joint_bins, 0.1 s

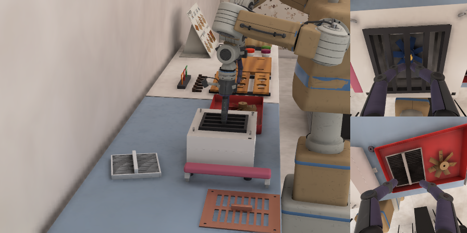R joints 111 41 -117 114 -72 9 -99, 360 -290 955, 0 0 -100, -17 -99 0, 48, tips 0 -33 146, 0 32 146. L joints 102 -9 -112 88 -69 10 -77, 346 29 911, 2 3 -100, 9 -100 -3, 6, tips 0 11 145, 0 -12 146. Torso joints 533. Base. Camera 47 1787 1576, 25 -91 -35, -97 -26 0

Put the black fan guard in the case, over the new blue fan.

128 128 128 128 128 128 128 98 128 128 128 128 128 128 127 129 128 127 129 129 126 0 128 128 128 128 128 128 128 128 128 128
